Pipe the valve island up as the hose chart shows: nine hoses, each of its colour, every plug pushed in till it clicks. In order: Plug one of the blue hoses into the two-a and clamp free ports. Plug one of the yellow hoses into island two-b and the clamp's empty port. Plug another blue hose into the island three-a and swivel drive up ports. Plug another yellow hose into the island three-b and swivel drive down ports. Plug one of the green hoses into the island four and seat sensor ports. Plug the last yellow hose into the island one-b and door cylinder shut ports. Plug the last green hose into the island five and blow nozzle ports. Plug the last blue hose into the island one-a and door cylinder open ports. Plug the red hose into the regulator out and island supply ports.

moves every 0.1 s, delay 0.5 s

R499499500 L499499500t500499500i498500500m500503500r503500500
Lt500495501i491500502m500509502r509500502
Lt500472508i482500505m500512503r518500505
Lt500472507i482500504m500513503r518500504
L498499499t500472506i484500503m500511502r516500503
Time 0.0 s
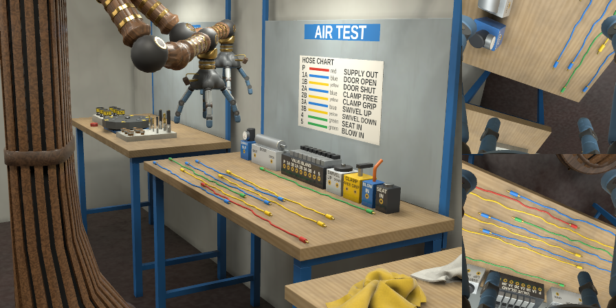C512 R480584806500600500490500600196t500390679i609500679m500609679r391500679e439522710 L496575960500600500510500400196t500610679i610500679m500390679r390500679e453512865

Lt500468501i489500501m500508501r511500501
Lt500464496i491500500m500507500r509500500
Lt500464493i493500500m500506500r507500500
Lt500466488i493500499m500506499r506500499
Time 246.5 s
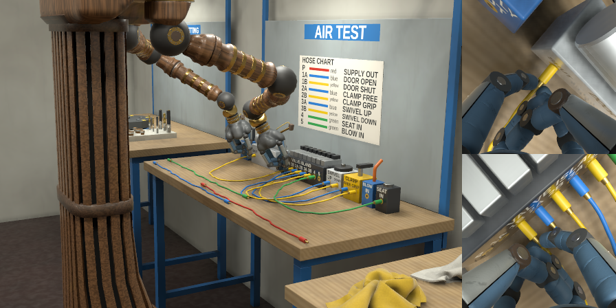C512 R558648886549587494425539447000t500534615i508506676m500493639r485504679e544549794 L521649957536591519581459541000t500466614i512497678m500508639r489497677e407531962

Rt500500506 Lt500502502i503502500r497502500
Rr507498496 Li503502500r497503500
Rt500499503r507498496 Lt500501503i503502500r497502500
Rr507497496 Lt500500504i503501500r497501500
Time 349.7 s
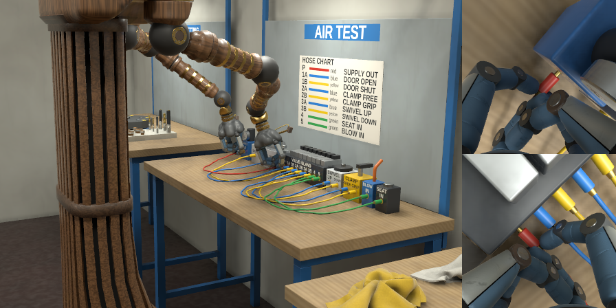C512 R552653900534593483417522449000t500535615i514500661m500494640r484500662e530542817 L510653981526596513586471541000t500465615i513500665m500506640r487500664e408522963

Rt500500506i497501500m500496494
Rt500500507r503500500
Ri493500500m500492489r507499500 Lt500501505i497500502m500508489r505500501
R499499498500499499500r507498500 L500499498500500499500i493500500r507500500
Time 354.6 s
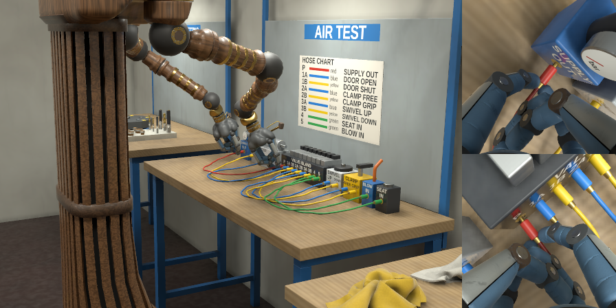C512 R549649901549587493425539446000t500534615i511500677m500492639r485500678e534539815 L508649980542588521579453540000t500466615i512500679m500508639r489500678e393527963

Rt500499505m500492489
hold
hold
R501499499 L501499499
R503498500 L503498500
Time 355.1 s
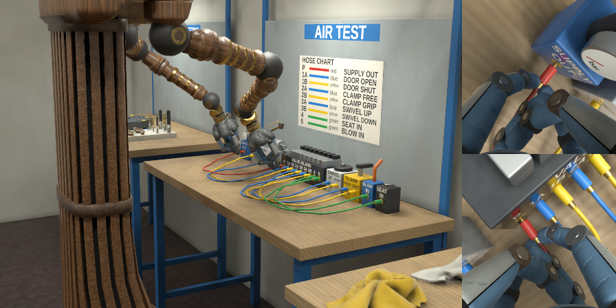C512 R549649901549587493425539446000t500535615i511500677m500493639r487500678e534539815 L508649980542588521579453540000t500466615i512500679m500508639r489500678e393527963

R506498501e496498506 L505498502
R508497501e497497505 L507497503
R509497502e497501503 L508497503
R510497503 L510497503
R511497503 L511497504
R512497504 L512496504
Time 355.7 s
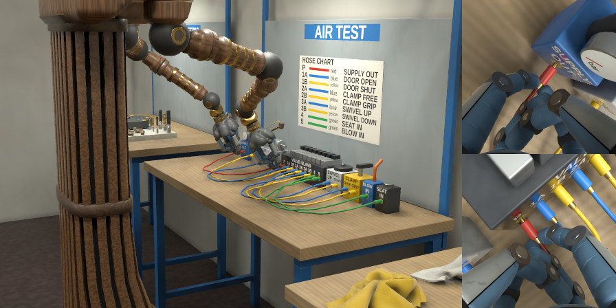C512 R550649901549587493425538446000t500534615i511501677m500492639r487502678e534539815 L509649980542588521579453540000t500466615i512499679m500508639r489499678e393527963

R513497504m500492488 L513496505t500500507
R514497504 L513497505
R515497504t500500506 L513497505
R514497504t500500507 L511498504
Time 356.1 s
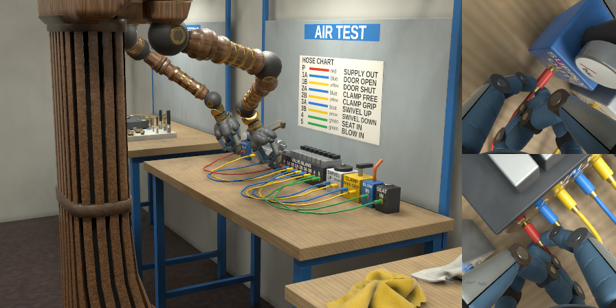C512 R551649902549587493425538446000t500534615i510506677m500492640r487506678e533538816 L510648981541589521579454540000t500466615i511493678m500508639r489493678e396526963

Lt500501505
R510498502
hold
hold
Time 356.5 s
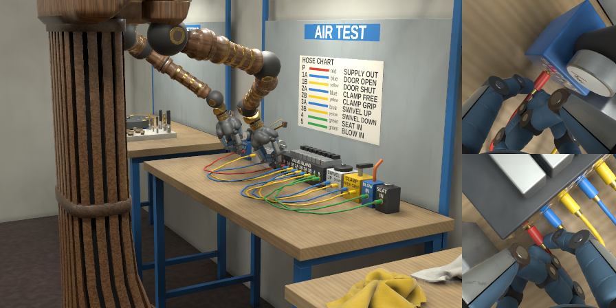C512 R553648903548587493425537446000t500534615i510512677m500492639r487511678e533538816 L512647982541589521579454540000t500465615i512489678m500508639r489490678e399525963

R507499500t500499502m500496494 L506499501t500501504m500504494
R503500498i493492497r507493497 L502500499t500500505i493508497r508508497
R498501495t500499503r507493497 L497502496t500500506
R493501493t500499505i493494497 L492503494t500500507
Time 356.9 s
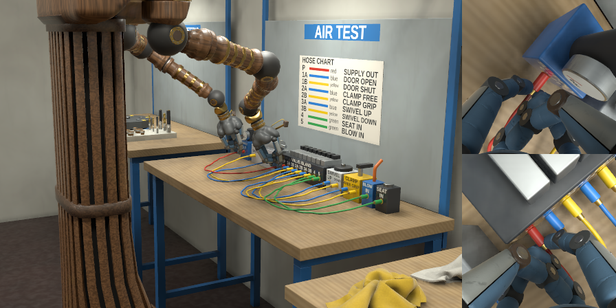C512 R554648903548587493425537446000t500535615i510513677m500492640r487512678e533538816 L513647982540589521579455541000t500466615i512487678m500508639r489488677e400525963

R491501493t500500505i493496496r508497496 L491503493t500500506
R491501493t500500506i492500496r508501496 L491502493t500501503i491501496m500504494r507501496
R493500494
L496500496
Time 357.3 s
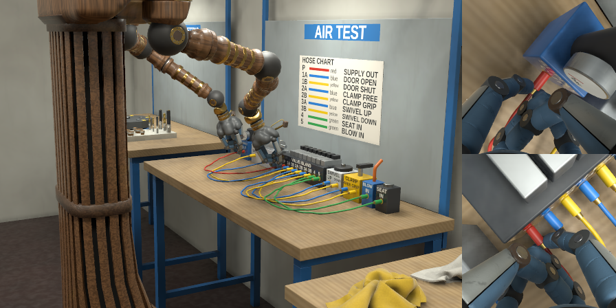C512 R553648902549587493425538446000t500534614i511510677m500492640r487510678e533538816 L512647982541589521579454540000t500466614i512488678m500508639r489489678e399525963

Rt500499503i493501496m500496494r508502496
Ri493499496r508500496
Ri493497497r508498496 Lt500500505i503500500r497500500
Ri493497496r508498496 Lt500500506
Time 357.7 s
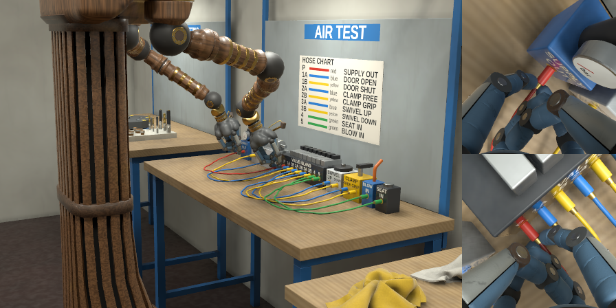C512 R551649901549587494425539447000t500535615i510504677m500493640r487503679e535538814 L510649981542588521579453540000t500466615i513497679m500507639r489497678e394526963

Rt500499504i493497496 L497500497t500500507r497500500
R498499499t500500505r508499495 Lt500501506i503501500r497500500
Lt500502503i503502500m500504494r497501500
Li503502500r497502500
